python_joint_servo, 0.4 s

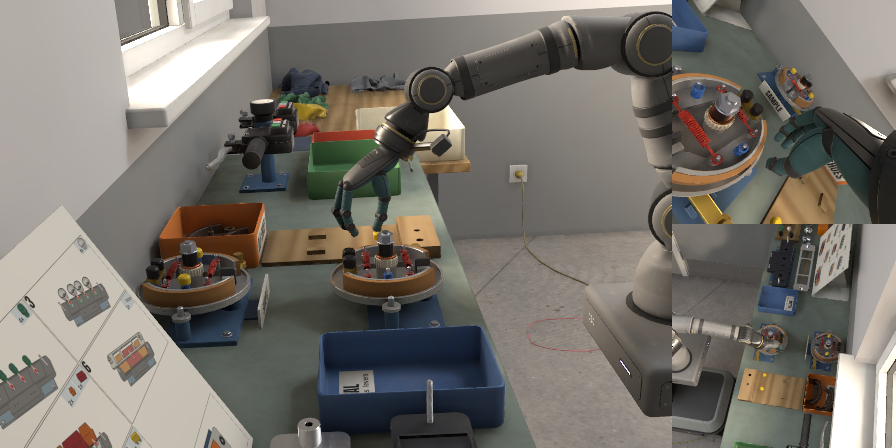R joints 24 11 28 95 4 39 -14, 548 43 90, 0 2 -100, 97 23 0, 23, tips 12 22 105, 20 57 105, 5 57 105. Torso joints 411. Base. Camera 569 1071 463, 2 -94 -34, -100 0 -5
arm.servo_j([0.427, 0.196, 0.491, 1.652, 0.073, 0.682, -0.240])
arm.gripper.move(0.023)
arm.move_thumb(0.012, 0.022, 0.105)
arm.move_index(0.020, 0.057, 0.105)
arm.move_middle(0.005, 0.057, 0.105)
torso.move(0.411)
base.move(0.000, 0.000, 0.000)

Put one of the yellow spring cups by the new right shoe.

arm.servo_j([0.357, 0.124, 0.372, 1.774, -0.171, 0.615, 0.209])
arm.gripper.move(0.024)
arm.move_thumb(0.012, 0.021, 0.105)
